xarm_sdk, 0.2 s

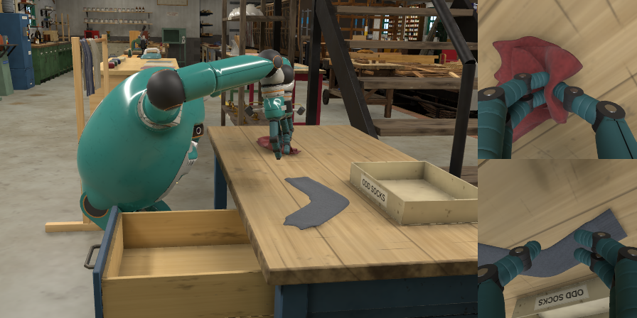R 451 -353 930, 16 -5 -99, 17 98 -2, 36, tips 0 -27 146, 12 26 147, -12 26 147. L 442 59 865, 0 -3 -100, -47 -88 3, 1, tips 0 3 143, 12 -16 145, -12 -15 146. Base. Camera 484 -1645 1240, -11 96 -25, 99 12 2
right.set_servo_cartesian([450.8, -353.0, 930.0, -178.7, 9.8, 170.2])
right.set_gripper_position(246)
right.move_thumb(0.0, -27.2, 145.6)
right.move_index(11.5, 26.3, 146.6)
right.move_middle(-11.5, 26.4, 146.7)
left.set_servo_cartesian([441.6, 58.9, 864.9, 178.4, -0.8, -27.7])
left.set_gripper_position(9)
left.move_thumb(0.0, 2.9, 143.2)
left.move_index(11.5, -15.6, 144.7)
left.move_middle(-11.5, -15.4, 146.0)
base.move(0.0, 0.0, 0.0)

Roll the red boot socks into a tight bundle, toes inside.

right.set_servo_cartesian([450.7, -352.9, 929.8, -178.7, 9.8, 170.1])
right.set_gripper_position(249)
right.move_thumb(0.0, -27.5, 145.4)
right.move_index(11.5, 26.3, 146.5)
right.move_middle(-11.5, 26.3, 146.6)
left.set_servo_cartesian([451.3, 71.8, 881.0, 170.6, -0.6, -23.1])
left.set_gripper_position(1)
left.move_thumb(0.0, -16.2, 131.0)
left.move_index(11.5, -1.6, 139.0)
left.move_middle(-11.5, 5.0, 137.5)
base.move(-0.1, 0.1, 0.0)
